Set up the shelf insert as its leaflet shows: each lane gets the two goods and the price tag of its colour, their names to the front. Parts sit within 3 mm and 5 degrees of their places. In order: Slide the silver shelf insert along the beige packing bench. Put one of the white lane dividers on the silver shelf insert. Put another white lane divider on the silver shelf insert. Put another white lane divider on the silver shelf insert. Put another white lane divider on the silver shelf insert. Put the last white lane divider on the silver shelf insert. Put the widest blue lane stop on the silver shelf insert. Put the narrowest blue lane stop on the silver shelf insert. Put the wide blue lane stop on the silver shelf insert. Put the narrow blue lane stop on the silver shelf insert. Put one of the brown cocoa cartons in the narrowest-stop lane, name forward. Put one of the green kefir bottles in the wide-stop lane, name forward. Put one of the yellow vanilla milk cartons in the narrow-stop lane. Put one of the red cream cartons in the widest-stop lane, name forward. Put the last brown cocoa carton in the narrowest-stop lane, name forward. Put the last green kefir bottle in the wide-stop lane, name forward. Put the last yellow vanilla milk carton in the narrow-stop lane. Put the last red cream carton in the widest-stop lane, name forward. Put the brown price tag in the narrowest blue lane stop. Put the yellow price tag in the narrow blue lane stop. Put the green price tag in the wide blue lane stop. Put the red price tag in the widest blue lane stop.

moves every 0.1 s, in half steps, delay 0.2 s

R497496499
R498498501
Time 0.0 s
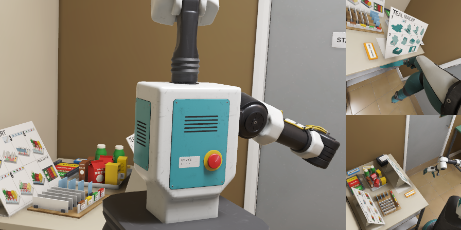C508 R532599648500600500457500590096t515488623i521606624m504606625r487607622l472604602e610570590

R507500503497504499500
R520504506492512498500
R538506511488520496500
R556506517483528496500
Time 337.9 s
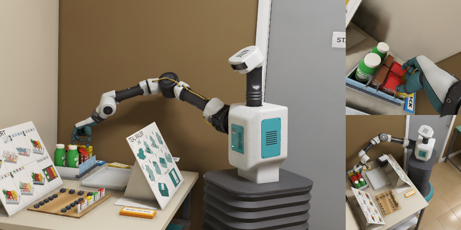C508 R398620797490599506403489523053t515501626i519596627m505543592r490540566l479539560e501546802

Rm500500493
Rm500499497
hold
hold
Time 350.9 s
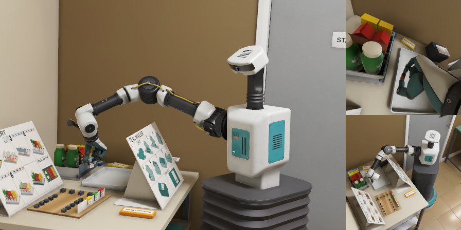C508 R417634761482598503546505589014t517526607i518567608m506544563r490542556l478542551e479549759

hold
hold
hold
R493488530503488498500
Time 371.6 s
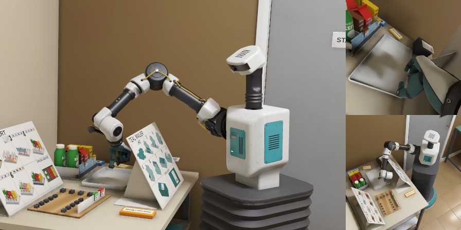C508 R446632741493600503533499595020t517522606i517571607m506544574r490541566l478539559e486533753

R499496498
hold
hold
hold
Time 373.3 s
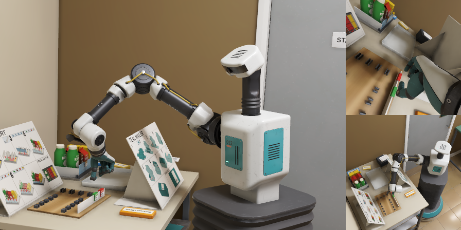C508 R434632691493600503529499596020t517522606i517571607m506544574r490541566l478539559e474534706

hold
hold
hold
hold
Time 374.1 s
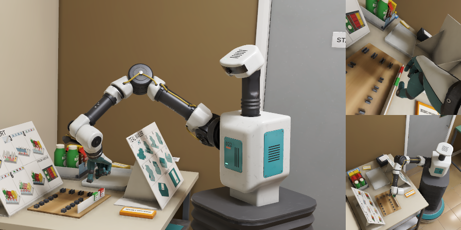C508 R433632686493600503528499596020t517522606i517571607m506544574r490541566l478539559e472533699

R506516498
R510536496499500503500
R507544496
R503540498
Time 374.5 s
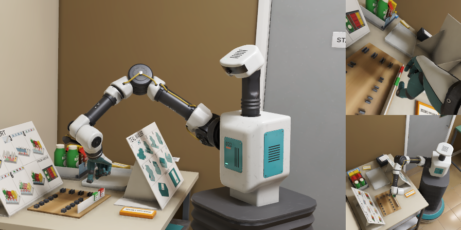C508 R433634686493600503529500596020t517522606i517571607m506544574r490541566l478539559e472534699

R504532500
R504522500
R503510501
R503502501
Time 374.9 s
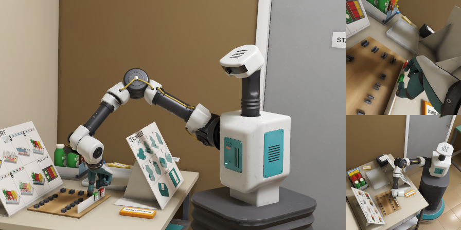C508 R434643685492600503529500596020t517522606i517571607m506544574r490541566l478539559e469538696

hold
hold
Rt500505500i500495500
hold
hold
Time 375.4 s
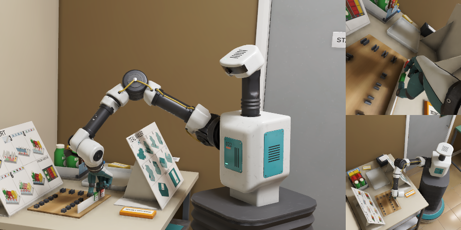C508 R434645685492600502528500596020t517522606i517571607m506544574r490541566l478539559e468539695

Ri500495500
Rt500499499i500498499
Rt500501498i500496498m500500498r500500498l501501498
Rt501504498i501496498m500500497r500500497l501501497
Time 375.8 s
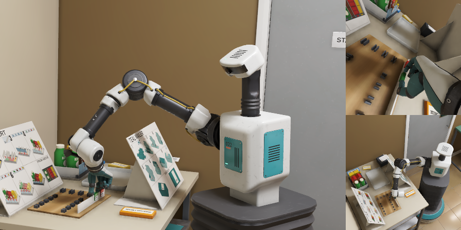C508 R434645685492600502528500596014t517526607i517567608m506544574r490541566l478539559e468539695

Rm500500497
Rt500505498i501494498m500500497r500500497l501501498
Rm500500497r500500497l501501498
Rm500500497l500500498
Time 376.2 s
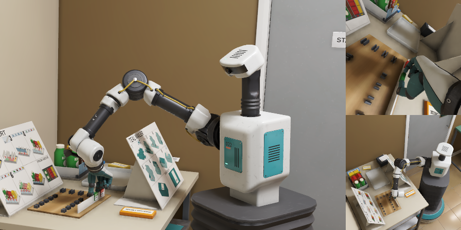C508 R434645685492600502528500596014t518526606i518567608m506544571r490541563l479540556e468539695

R502494499t500505498m500500497r500500497l500500498
R503480501
R502464503m500500497r500501497l500501498
R497446514
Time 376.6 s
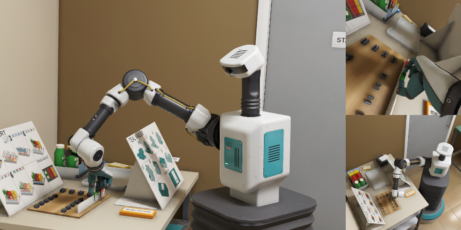C508 R434645685492600502528500596014t518526606i517567608m506544567r490541560l479540554e468539695

R488436526500498500500m500500497r500501498l500501498
R475442549500496500500
R463452571501496502500
R456462583501496502500m500501499r500501499
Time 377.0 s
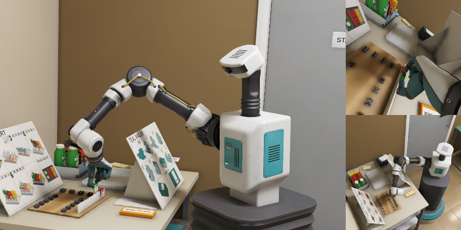C508 R432635688492600502528500596014t518526607i517567608m506544564r490542557l478541552e472535702

R453468587
R456470587502496499500
R458470586503496501500
R461470587503496501500
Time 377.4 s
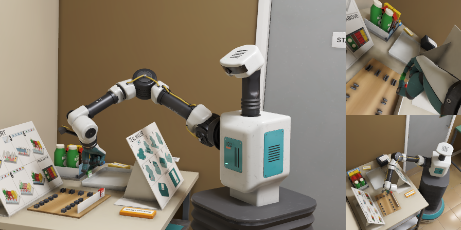C508 R423627705492600501525501597014t518526607i517567608m506545563r490542556l478542551e477540718

R462470589501496502500
R464470592501496502500
R467470593501496502500
R468468594503494501500
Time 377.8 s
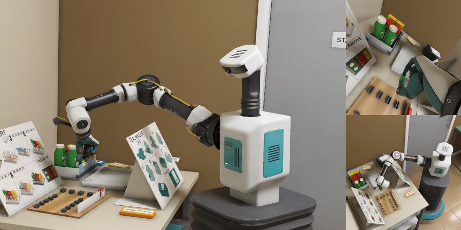C508 R413621723492600501522501597015t518526607i517567608m506545562r490543556l478542551e480546727

R471468592502494499500
R475468592502494499500
R480470588501494502500
R487472580
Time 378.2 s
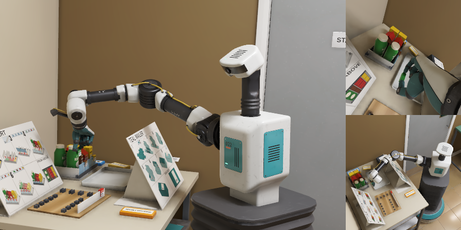C508 R405616743493600501519500598015t518526607i517567608m506545562r490543556l478542551e482550731

R493474566501496502500
R498484537503496501500
hold
hold
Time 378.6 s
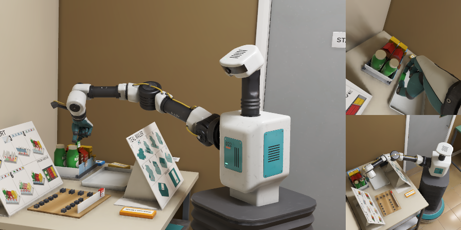C508 R401611760493600501515501599015t518526607i517567608m506545562r490543556l478542551e481552732

R505496497
hold
B500499493
B500497486
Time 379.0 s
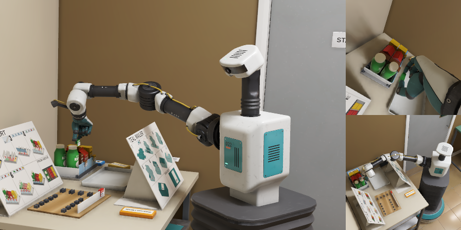C508 R401610762492600502514499599015t518526607i517567608m506545562r490543556l478542551e481552732

B500497485
hold
hold
hold
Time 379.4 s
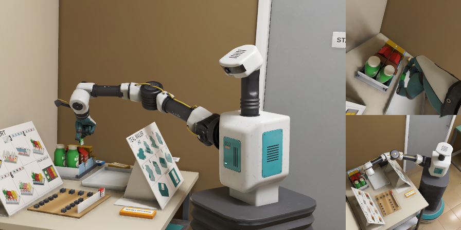C508 R404610768492600502517499599015t518526607i517567608m506545562r490543556l478542551e484552736

R508522497
R511552502
R515570505
R514568503499502503500t499505498
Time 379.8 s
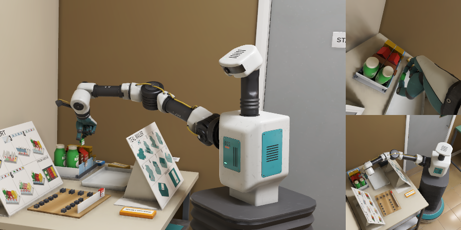C508 R405612768492600502517499598015t518526607i517567608m506545562r490543556l478542551e484553736

R514558500
R513546499
R511524498
hold
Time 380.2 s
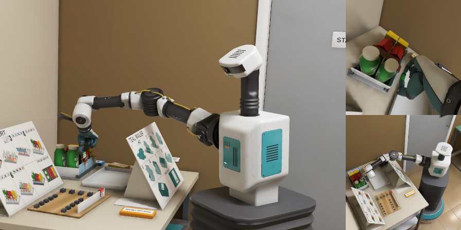C508 R406627769491600502518500598014t517526607i517567608m506545562r490543556l478542551e485560739

hold
hold
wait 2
R507494500
R509494499
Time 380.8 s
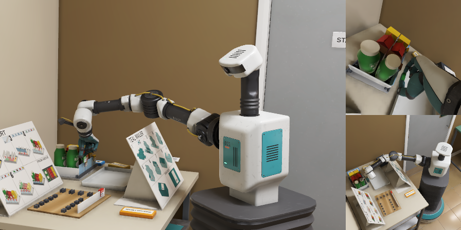C508 R407630769491600502518500598014t517526607i517567608m506545562r490543556l478542551e484561740

R509496499
hold
hold
R504500500500500504500
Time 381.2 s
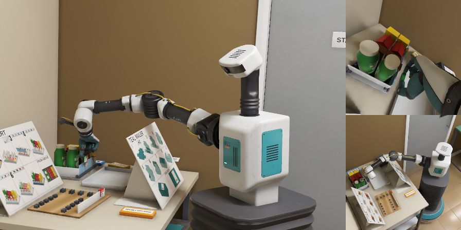C508 R407630769491600502518500598014t517526607i517567608m506545562r490543556l478542551e485562740

R500504500502502511500
R498506501500502512500
R501506502
R503508501499500503500
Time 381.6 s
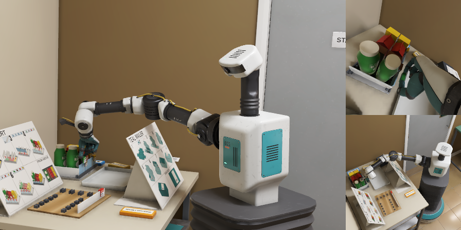C508 R406631770486599502519501598014t517526607i517567608m506545562r490543556l478542551e486564742

R500506500
R499502498
R499498498
R497498499
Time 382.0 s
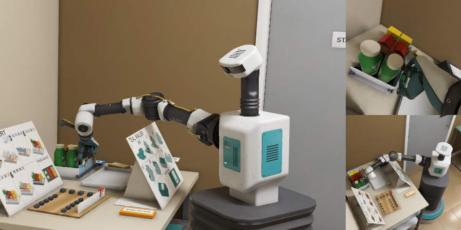C508 R405634770485599502519501598014t517526607i517567608m506545562r490543556l478542551e486564741

R498498501
R500498500
R503502498
R506504498
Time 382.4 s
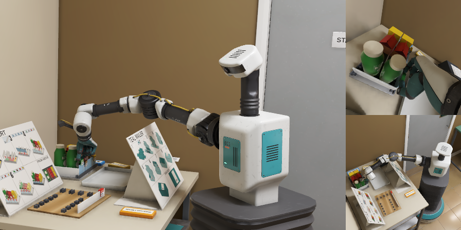C508 R404634770485599502519501598014t517526607i517567608m506545562r490543556l478542551e483562738

R509506499
R509506499
R509506499
R508502497
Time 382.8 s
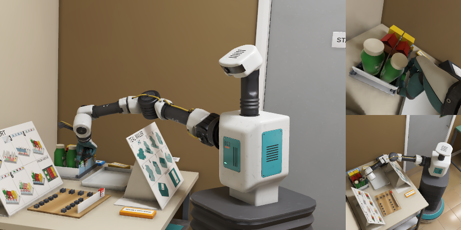C508 R404636770485599502519501598014t517526607i517567608m506545562r490543556l478542551e482562738

R508500497
hold
hold
hold
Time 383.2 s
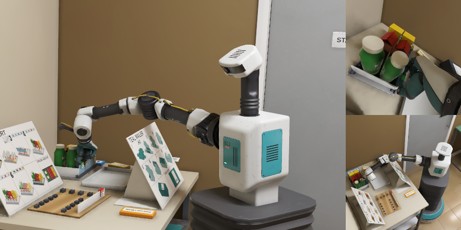C508 R404637770485599502519501598014t517526607i517567608m506545562r490543556l478542551e482563738

Rt500502499i501497499
Rt499500500i500499500
R506496498t500498500i500502500
Rt499496501i499504500
Rt500497500m500500501r500500501l500500501
Rm500499505r500500503l501498503
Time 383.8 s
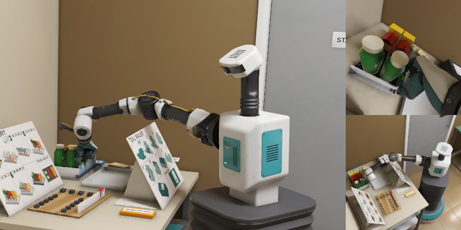C508 R404637770485599502519501598015t516526607i517567608m506545562r490543556l478542551e482563738

Rm500498507r500499503l501498505
Rm500498508r500498506l500499504
R506482498m500500506l500500502
R508458497m500501504r500500504l500500502
